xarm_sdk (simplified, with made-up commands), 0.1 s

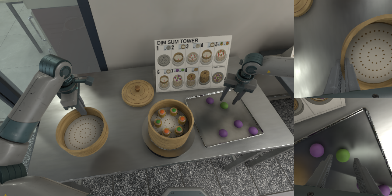R 619 -172 66, -1 0 -100, -37 -93 0, 53. L 489 539 184, 0 0 -100, -98 -19 0, 8. Base. Camera 122 256 802, 57 1 -82, 0 -100 -1
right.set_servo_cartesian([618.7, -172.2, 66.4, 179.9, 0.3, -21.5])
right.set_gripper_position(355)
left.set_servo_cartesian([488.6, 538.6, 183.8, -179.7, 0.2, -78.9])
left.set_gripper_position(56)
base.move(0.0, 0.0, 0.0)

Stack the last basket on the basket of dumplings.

right.set_servo_cartesian([618.5, -172.1, 66.2, 179.9, 0.3, -21.5])
left.set_servo_cartesian([497.9, 476.6, 221.5, -180.3, 0.1, -78.5])
left.set_gripper_position(1)
base.move(-0.1, 0.2, 0.0)
